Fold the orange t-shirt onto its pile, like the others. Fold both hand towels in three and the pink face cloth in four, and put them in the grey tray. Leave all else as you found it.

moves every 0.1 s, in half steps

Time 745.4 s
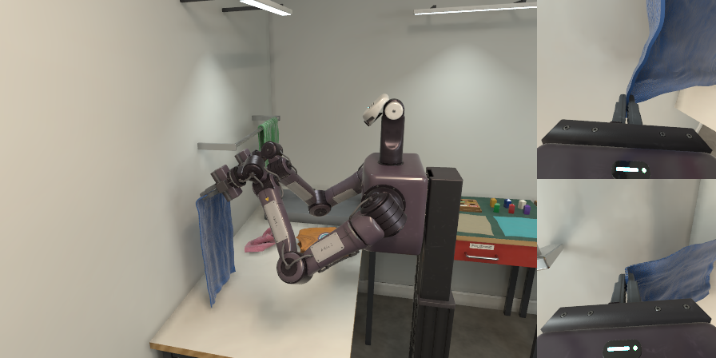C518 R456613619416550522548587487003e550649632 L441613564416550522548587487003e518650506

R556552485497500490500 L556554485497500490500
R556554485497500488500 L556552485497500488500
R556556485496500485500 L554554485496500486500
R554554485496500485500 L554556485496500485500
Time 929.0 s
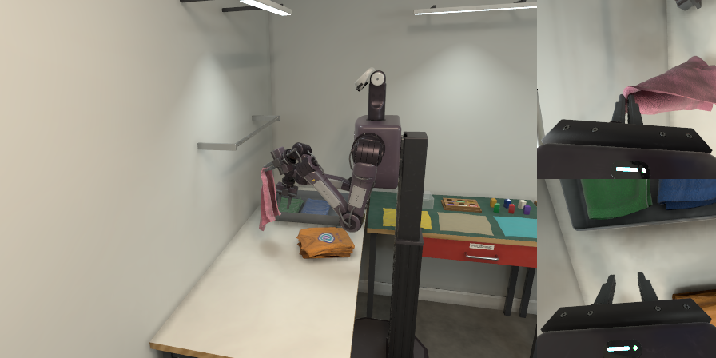C518 R513693736480598505595521475039e609662726 L492620676427547550539588473004e583662624

R501450498e494458502 L501450498e496456509
R502456499e496458499 L502458499e496458501
R502460499e497460497 L502462499e498460494
R502460499e497460497 L501458498e499460498
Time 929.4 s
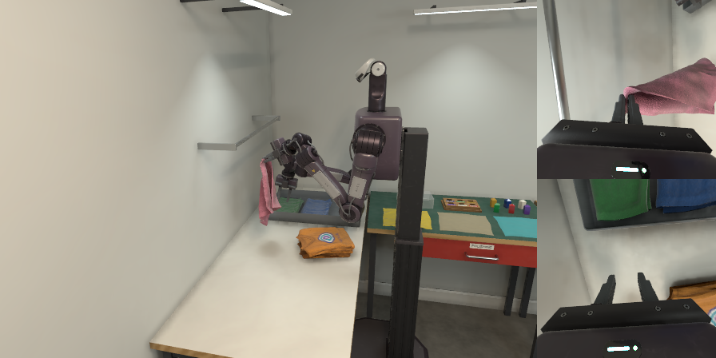C518 R513683736480598506595521475039e609653726 L492610676427547550539588473004e582652625

R503460497e495460497 L503460497e499460498
R504458499e496460499 L504458499e497460497
R502460499e496460499 L502460499e497460497
R502462499e495460497 L502462499e499462496
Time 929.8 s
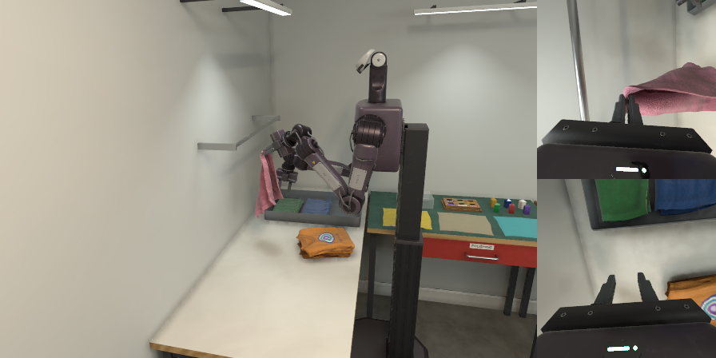C518 R513674736480598505595521475039e609644726 L492601676427547550539588473004e582644625

R501470498e498462492 L501470498e501464483
R501484498e498472492 L501482498e501476481
Le499492490
hold
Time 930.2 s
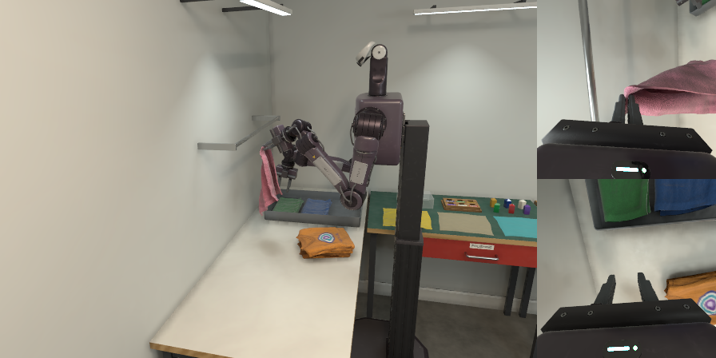C518 R513671736480598505595521475039e609638725 L492598676427547550539588473004e583638622

hold
hold
hold
L504498499
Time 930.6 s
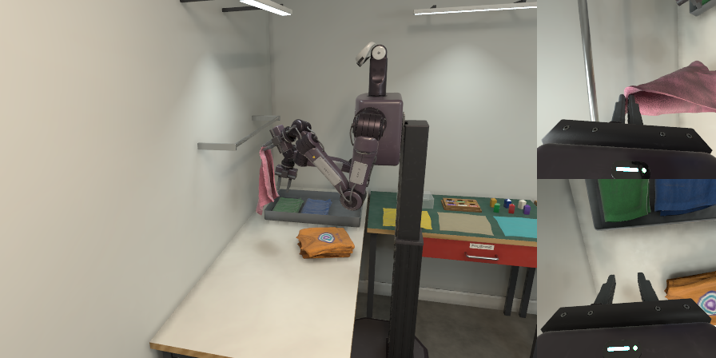C518 R513671736480598505595521475039e609639725 L492598676427547550539588473004e583639622

hold
hold
R502498499
hold
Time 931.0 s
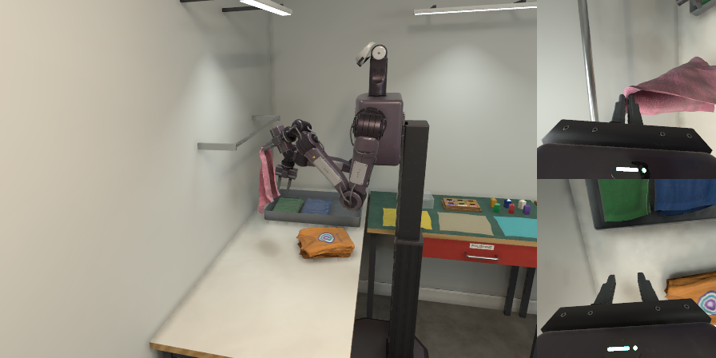C518 R513671736480598506595521475039e609639725 L492598676427547550539588473004e583639622

hold
hold
hold
hold
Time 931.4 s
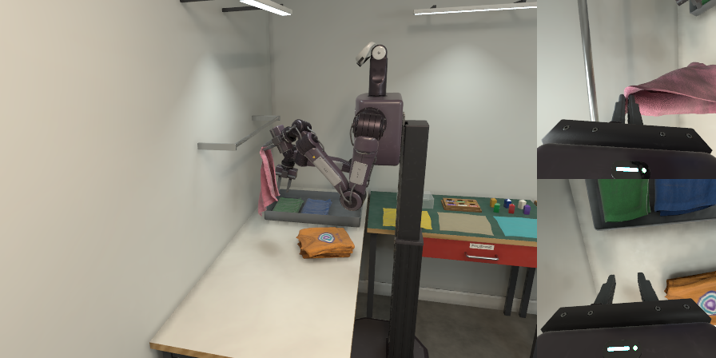C518 R513671736480598505595521475039e609639725 L492598676427547550539588473004e583639622

hold
hold
hold
hold
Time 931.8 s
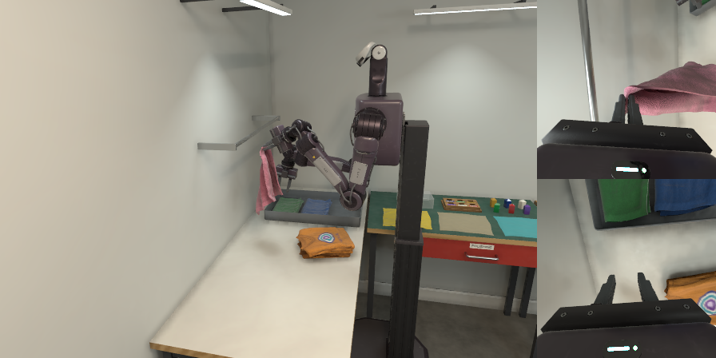C518 R513670736480598505595521475039e609639725 L492598676427547550539588473004e583639622

hold
hold
hold
hold
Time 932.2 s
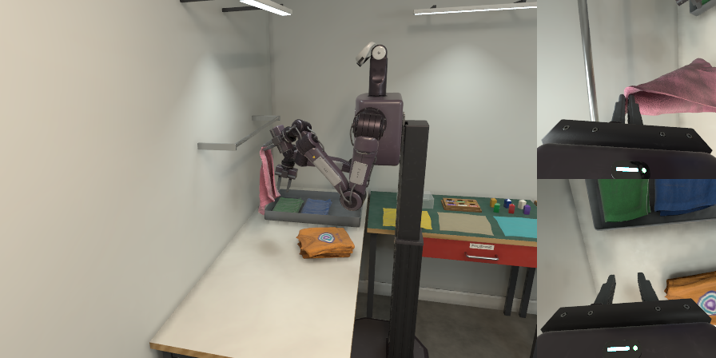C518 R513670736480598505595521475039e609639725 L492598676427547550539588473004e583639622

hold
hold
hold
hold
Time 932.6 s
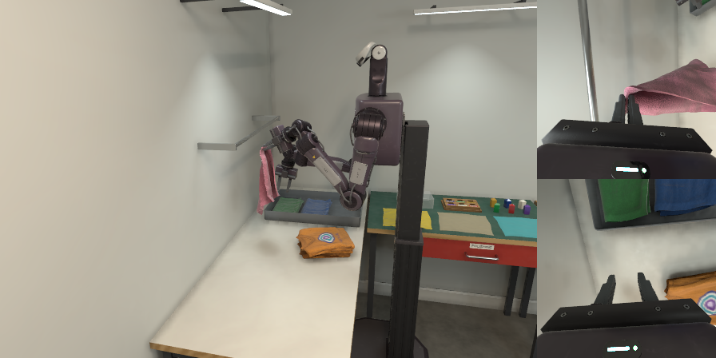C518 R513670736480598505595521475039e609639725 L492598676427547550539588473004e583639622

hold
hold
hold
hold
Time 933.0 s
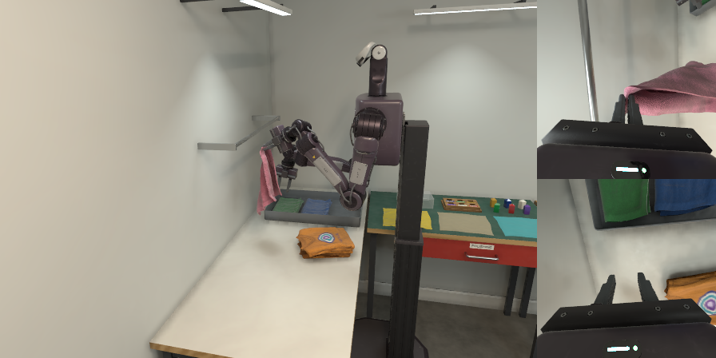C518 R513670736480598505595521475039e609639725 L492598676427547550539588473004e583639622

hold
hold
hold
hold
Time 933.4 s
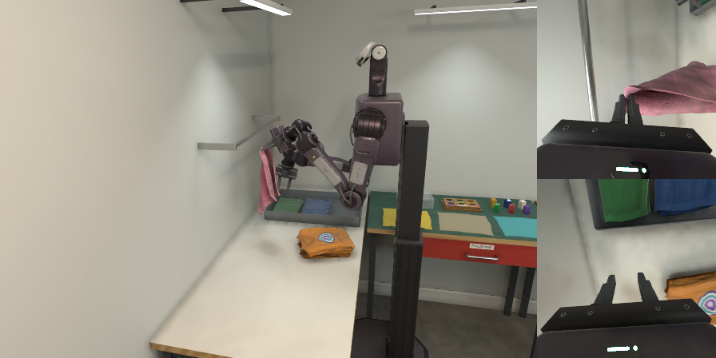C518 R513670736480598505595521475039e609639725 L492598676427547550539588473004e583639622

hold
hold
hold
hold
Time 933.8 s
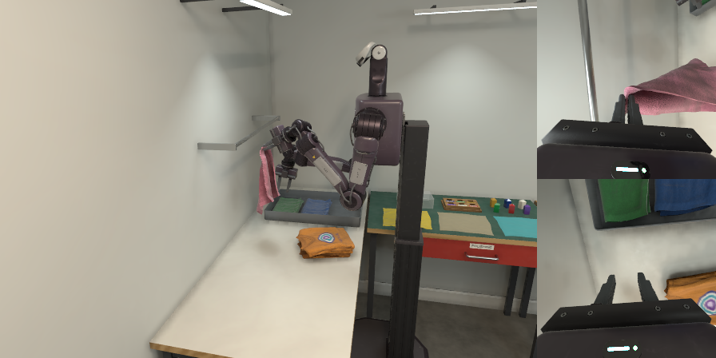C518 R513670736480598505595521475039e609639725 L492598676427547550539588473004e583639622

hold
hold
hold
hold
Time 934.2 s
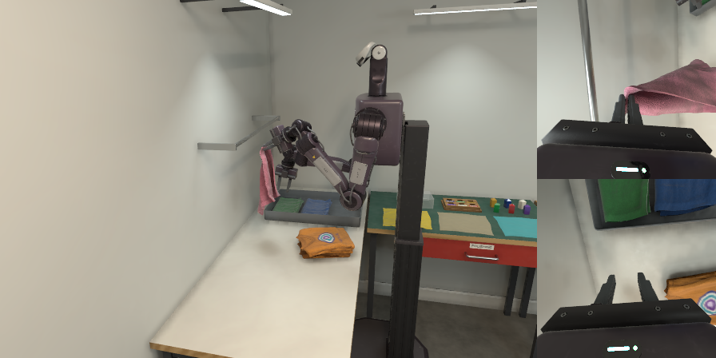C518 R513670736480598505595521475039e609639725 L492598676427547550539588473004e583639622

hold
hold
hold
hold
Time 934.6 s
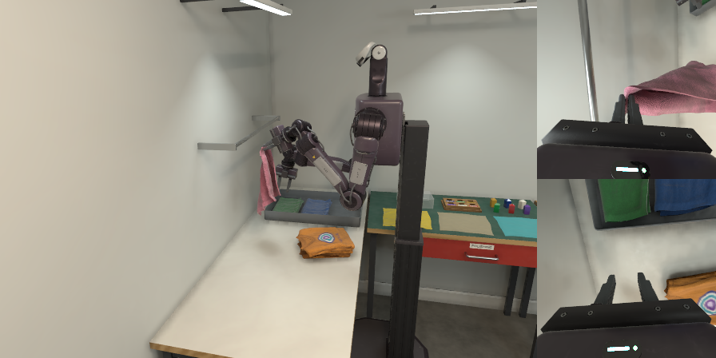C518 R513670736480598505595521475039e609639725 L492598676427547550539588473004e583639622

hold
B500503500
B500509500
B499517500
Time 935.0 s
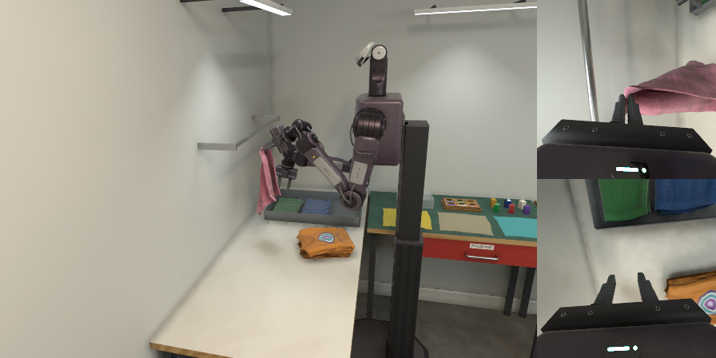C518 R513671735480598505595521475039e609639724 L492598675427547550539588473004e582639620

B498524501
B498532501
B498539502
B498545502
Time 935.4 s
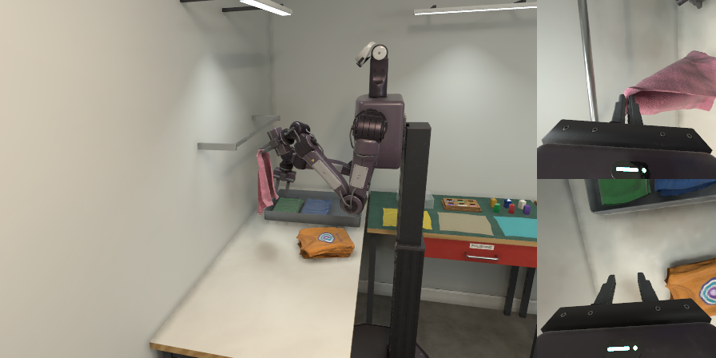C518 R509670721480598505595521475039e605639711 L489598661427547550539588474004e580639607

L501498496 B497550502
B497554501
B497558501
B497561502
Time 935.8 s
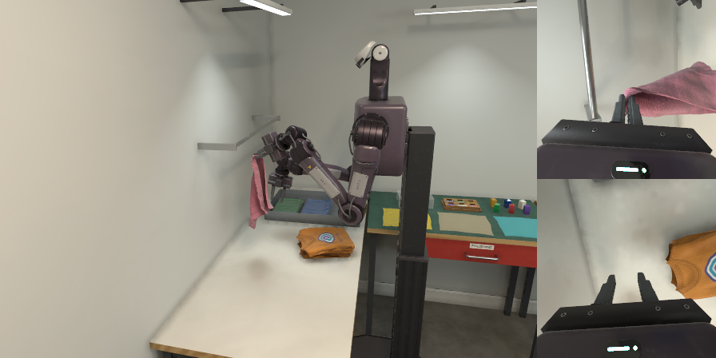C518 R504671697480598505595521476039e600639687 L483598637427547549539588474004e574639583

B497562503
B496563502
B496563502
B497561502
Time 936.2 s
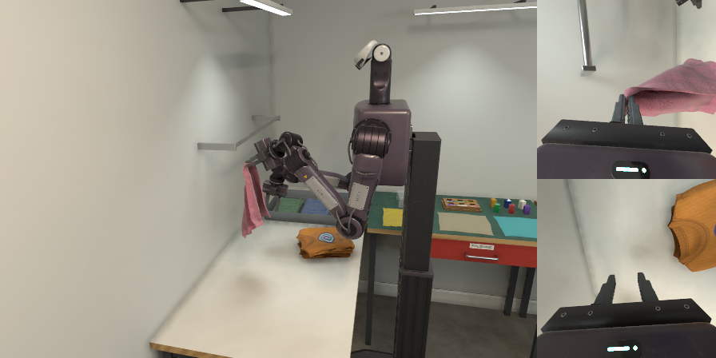C518 R497671668480598505595521476039e593639659 L477598608427547549539588474004e568639556

B497559502
B497556502
B497552502
B497547501
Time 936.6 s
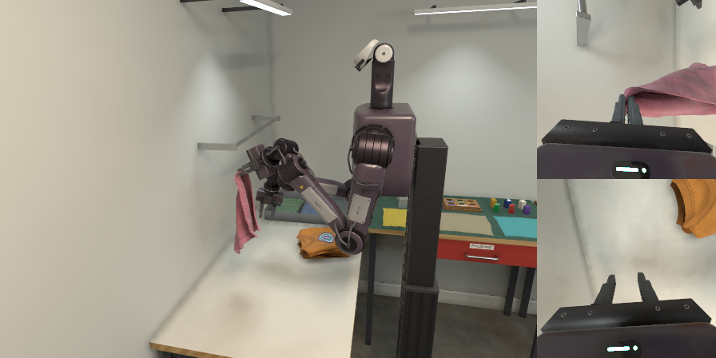C518 R491670645480598505595521477039e587639635 L472598585426547549539588474004e563639531

B498542501
B498535501
B498528501
B499521501
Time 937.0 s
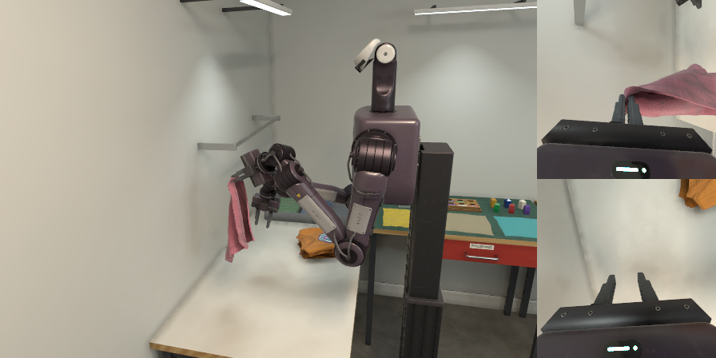C518 R487670626480598505595521477039e584639619 L468598566426547548539588475004e560639515

B500513501
B500505500
hold
hold
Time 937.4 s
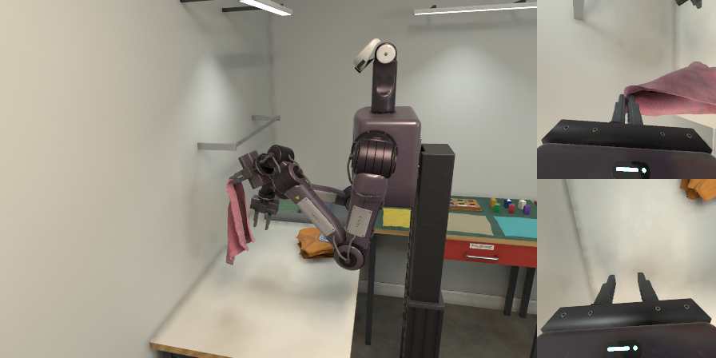C518 R486670623480598505595521477039e583639615 L467598563426547548539588474004e559639511

hold
hold
hold
hold
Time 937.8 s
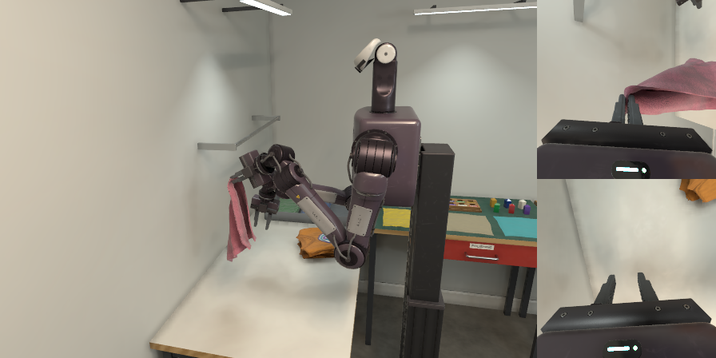C518 R487670624480598505595521477039e583639615 L467598563426547548539588474004e559639511

hold
hold
hold
hold
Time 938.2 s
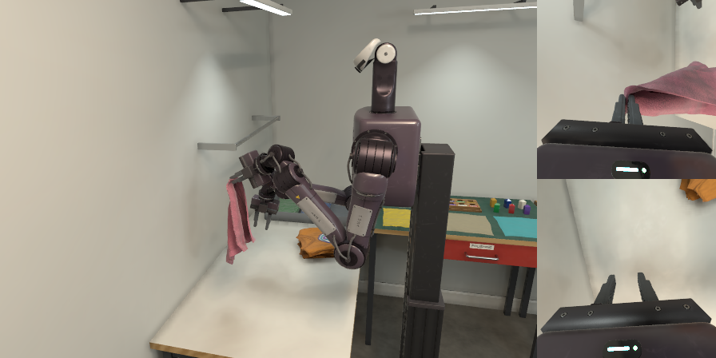C518 R487670623480598505595521477039e583639615 L467598563426547548539588474004e559639511

hold
hold
hold
hold
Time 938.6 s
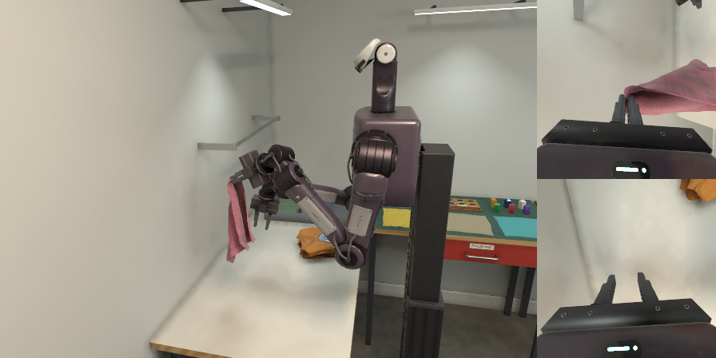C518 R487670623480598505595521477039e583639615 L467598563426547548539588474004e559639511

hold
hold
hold
hold
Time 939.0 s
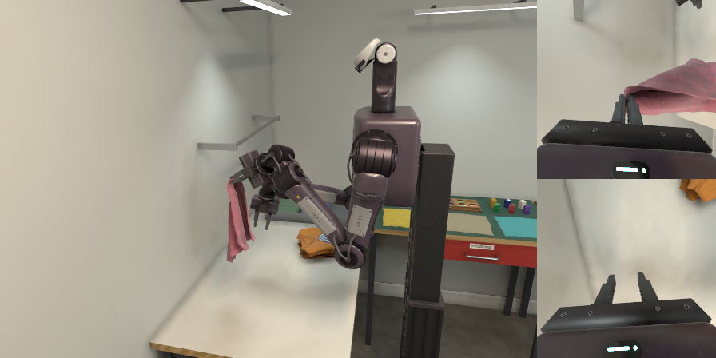C518 R487670623480598505595521477039e583639615 L467598563426547548539588474004e559639511

hold
hold
hold
hold
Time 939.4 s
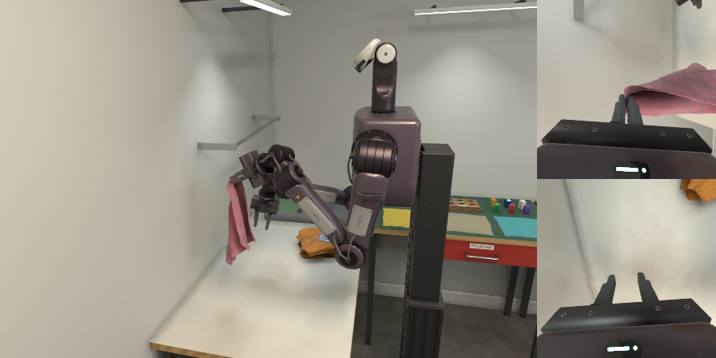C518 R487670623480598505595521477039e583639615 L467598563426547548539588474004e559639511

hold
hold
hold
hold
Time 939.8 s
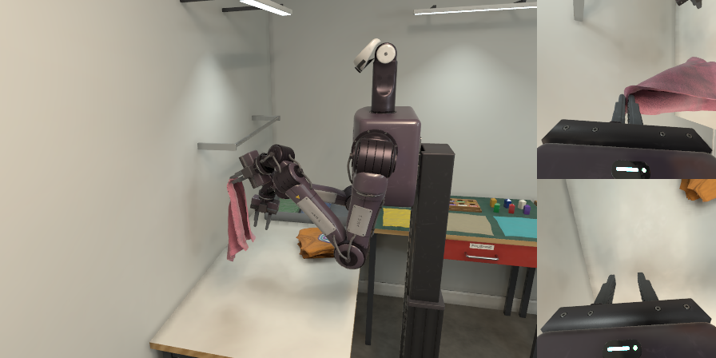C518 R487670623480598505595521477039e583639615 L467598563426547548539588474004e559639511

hold
hold
hold
hold
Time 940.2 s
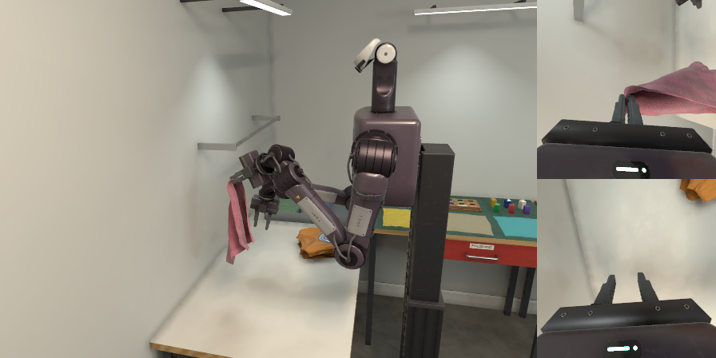C518 R487670623480598505595521477039e583639615 L467598563426547548539588474004e559639511

hold
hold
hold
hold
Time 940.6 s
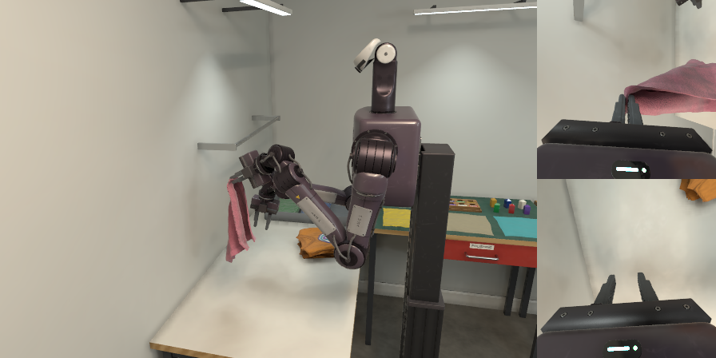C518 R487670623480598505595521477039e583639615 L467598563426547548539588474004e559639511

hold
hold
hold
hold
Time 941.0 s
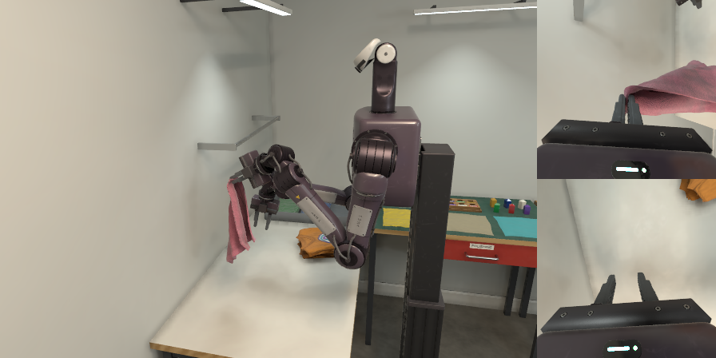C518 R487670623480598505595521477039e583639615 L467598563426547548539588474004e559639511

hold
hold
hold
hold
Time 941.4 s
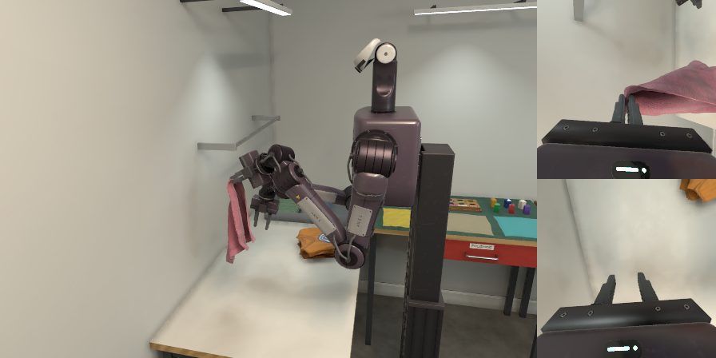C518 R487670623480598505595521477039e583639615 L467598563426547548539588474004e559639511

hold
hold
hold
hold
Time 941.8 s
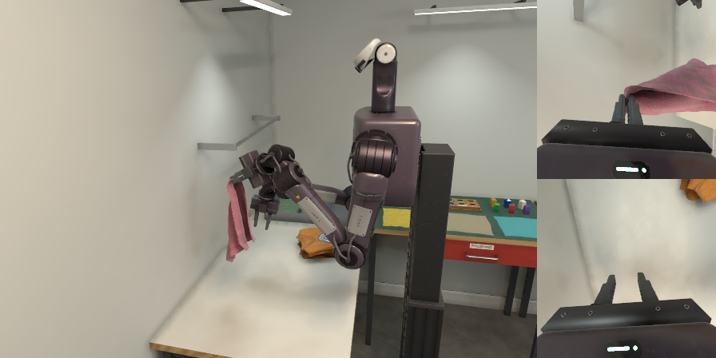C518 R487670623480598505595521477039e583639615 L467598563426547548539588474004e559639511

hold
hold
hold
hold
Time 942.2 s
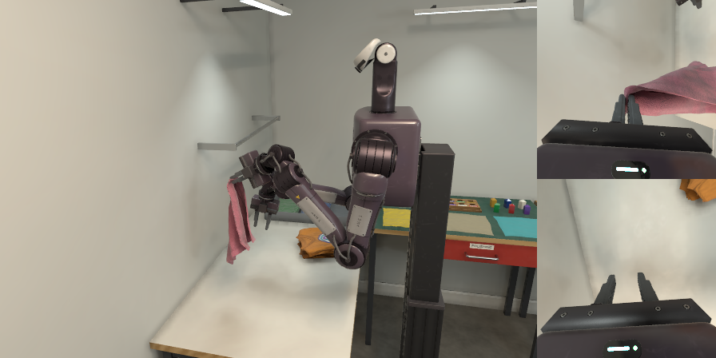C518 R487670623480598505595521477039e583639615 L467598563426547548539588474004e559639511

hold
hold
hold
hold
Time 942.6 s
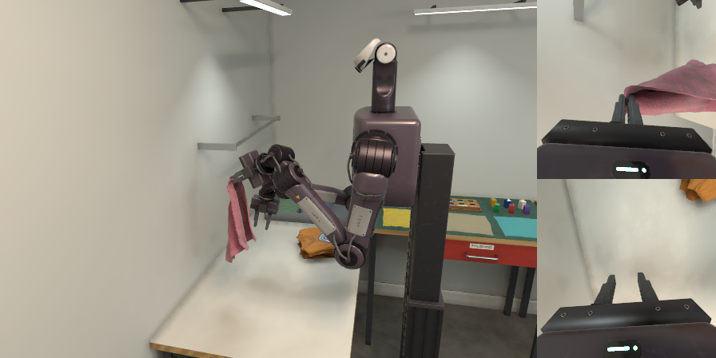C518 R487670623480598505595521477039e583639615 L467598563426547548539588474004e559639511

hold
hold
hold
hold
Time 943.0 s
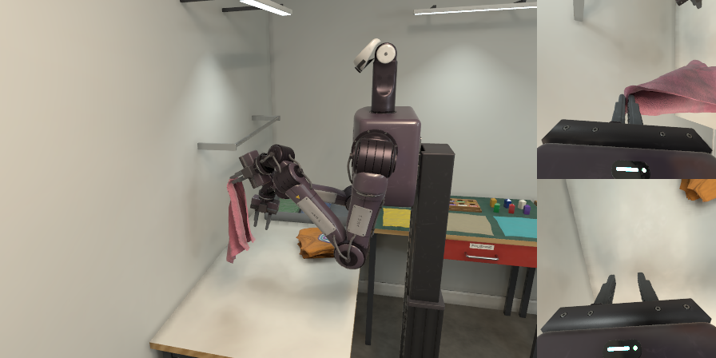C518 R487670623480598505595521477039e583639615 L467598563426547548539588474004e559639511

hold
hold
hold
hold
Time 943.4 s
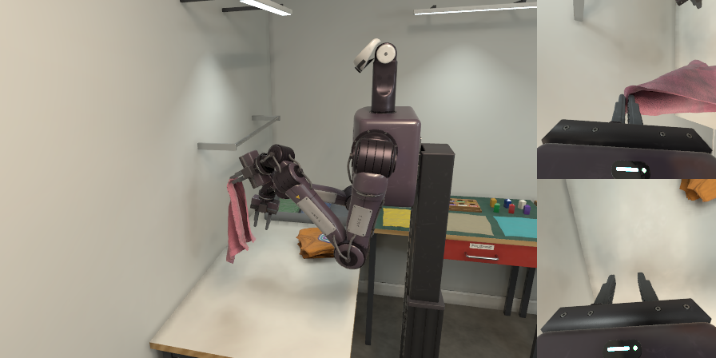C518 R487670623480598505595521477039e583639615 L467598563426547548539588474004e559639511

hold
hold
hold
hold
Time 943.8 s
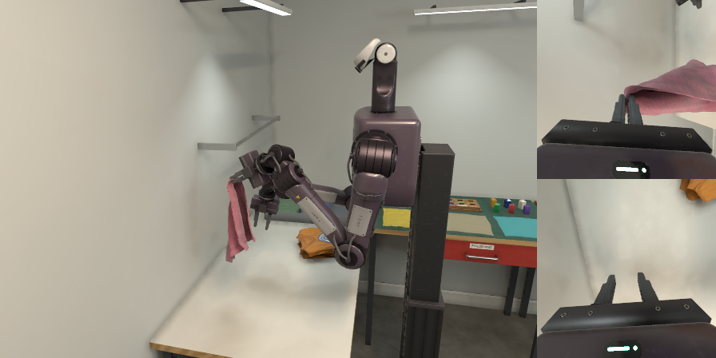C518 R487670623480598505595521477039e583639615 L467598563426547548539588474004e559639511

hold
hold
hold
hold
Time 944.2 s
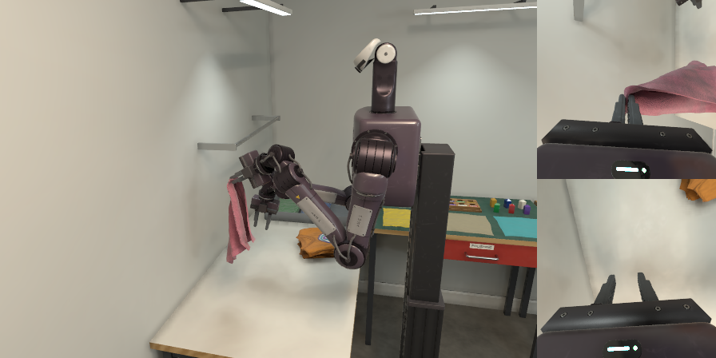C518 R487670623480598505595521477039e583639615 L467598563426547548539588474004e559639511

hold
hold
hold
hold
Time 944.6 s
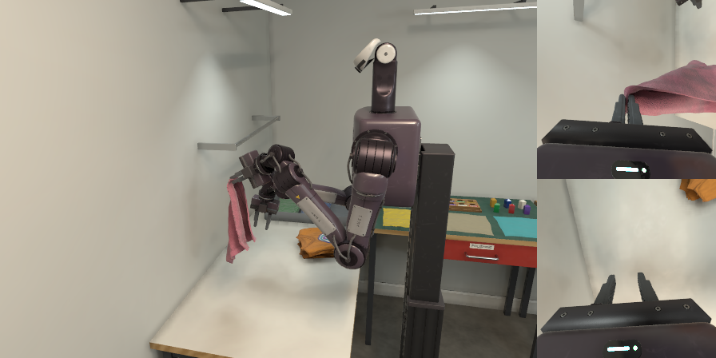C518 R487670623480598505595521477039e583639615 L467598563426547548539588474004e559639511

hold
hold
hold
hold
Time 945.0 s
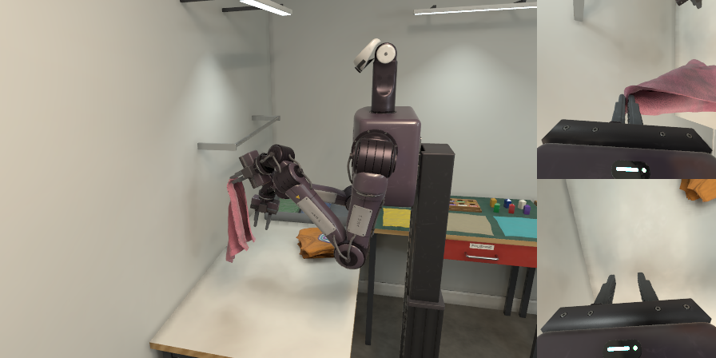C518 R487670623480598505595521477039e583639615 L467598563426547548539588474004e559639511

hold
hold
hold
hold
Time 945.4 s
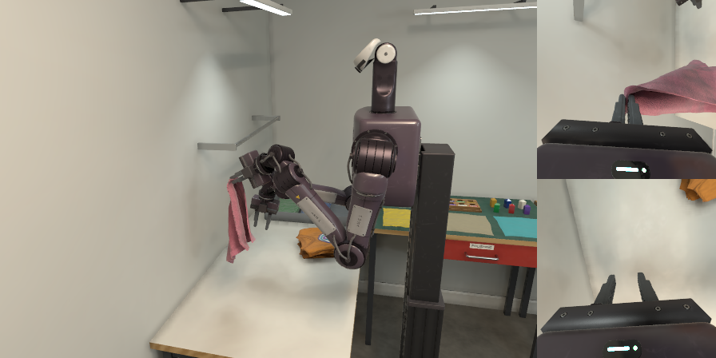C518 R487670623480598505595521477039e583639615 L467598563426547548539588474004e559639511

hold
hold
hold
hold
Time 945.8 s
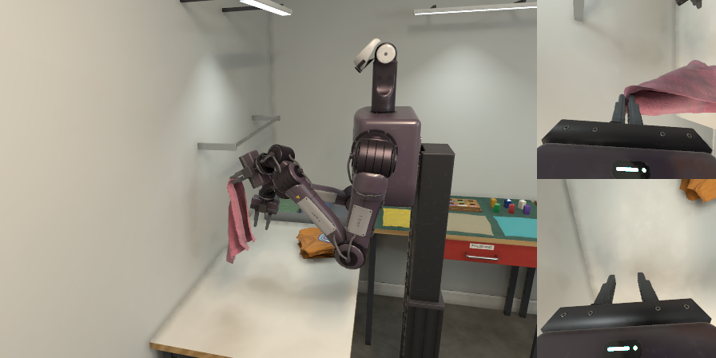C518 R487670623480598505595521477039e583639615 L467598563426547548539588474004e559639511

hold
hold
hold
hold
R503500495499502504500 L499502498502496499500
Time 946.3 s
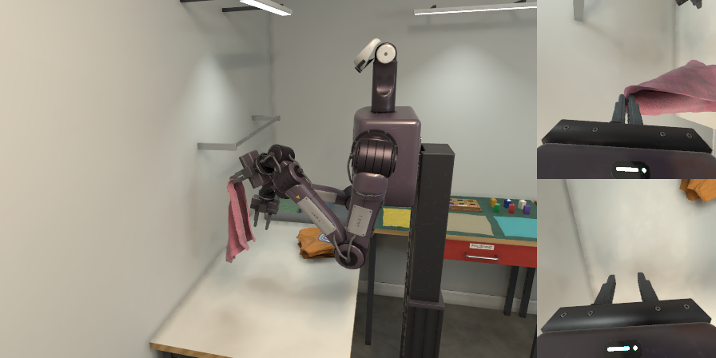C518 R487670623480598505595521477039e583639615 L467598563426547548539588474004e559639511

R504500491499504511503 L497508497503492497500
R505500486498506517500 L496512493505488495500
R508500483499508521500 L494514493507486494500
R507502481500508523500 L494516493509484494500
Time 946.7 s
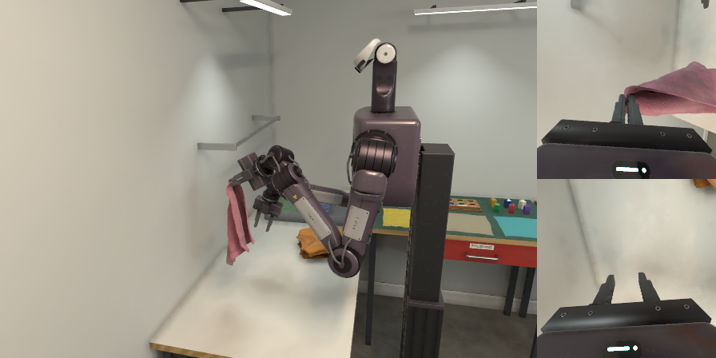C518 R487671621469595505591531473042e590640610 L465600562424549543545587481004e552639498

R507502480498508523500 L492518494508484492500
R505502480498508523500 L492518494508484492500
R506502482499508521500 L493516496506486492500
R503500489499506513500e524498473 L497510497503490495500
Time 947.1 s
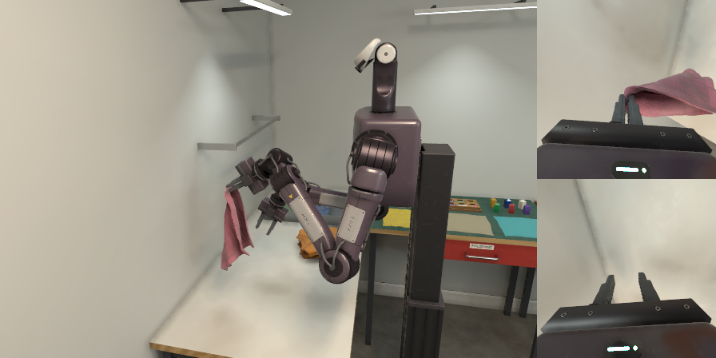C518 R488672617453588506583546467042e599640598 L463605561422551537552585491004e545636486

Re512500507 L502502499502496499500
Re509502525 L502498501
Re510502522 L503498503502500499500
R504500493498504509500e522500506 L500506500503494497500
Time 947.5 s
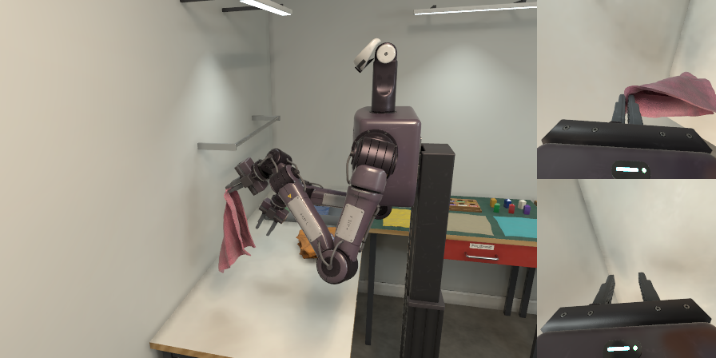C518 R488672616452587507581547466042e602640601 L463605561422551536553585493004e544635485

R506500482499506519503 L495514495505486495500
R508500475498508523503 L494516491506484492500
R505500474498508523500 L494514491508484492500
R504500476498508523500 L494516493508484492500
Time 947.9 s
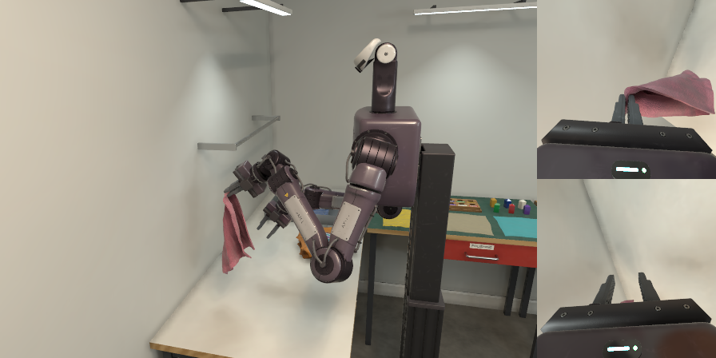C518 R489672612439579509571559461042e611639597 L461609560421554530557582503004e538631479

R504500476498508523500 L493516496506484492500
R504500476498508523500 L493516498508482492500
R504500476498510523500 L493516496508482492500
R503500474495510520500 L495514495506484492500
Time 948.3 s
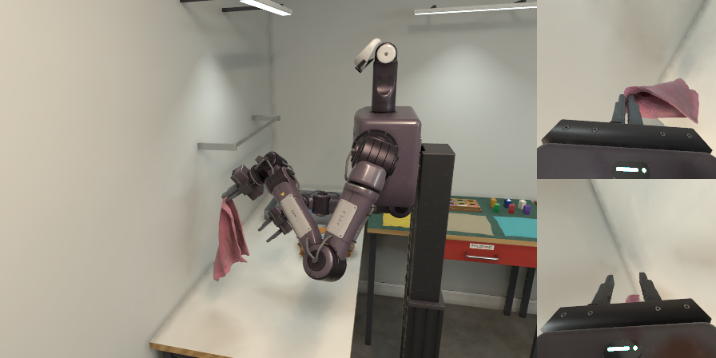C518 R489672606427567512556569455045e619636593 L459613559421558522561578515004e534628476

R504498476492508517500 L495512495506486492500
R505500478487508514500 L495512497507486494500
R503500479482508509503e508496492 L498510499507486496500
R503500481479510506500e503498495 L497510497507486496500
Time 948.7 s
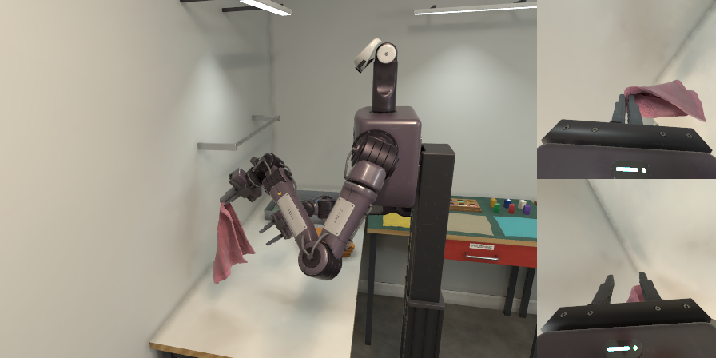C518 R490672601421561511546570445045e623634589 L457615558422560517562574526004e530626476

R503498481479508506500e504500501 L497510495507486496500
R503498479479508506500e504498499 L497508497508486498500
R503498479477508506504 L497508497508486498500
R502500477477508506500e503498497 L497510497507486496500
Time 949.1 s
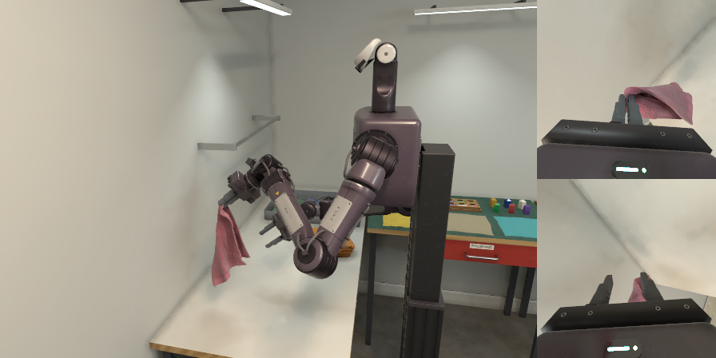C518 R490672597419559506539561431049e624633588 L456618557422561512561570537004e528624474

R502500477479510506500e503502510 L498510499507488496500
R502498477479510508500e503500503 L498508499507488496500
R503498479479508508500 L497508497507486496500
R502498477479508506500e501498498 L497508497507486496500
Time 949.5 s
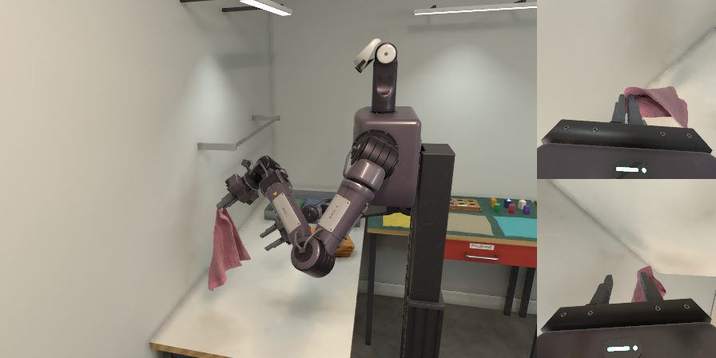C518 R490672592417556503531552420049e626633588 L455620556423563508560567545004e526623475

R502498475479508506503e501502510 L497508497507486496500
R500498475479508506500e501502502 L498510499507486496500
R502498475479508506500e499498490 L498508499508486498500
R501498473477510506500e501498496 L497508497508486498500
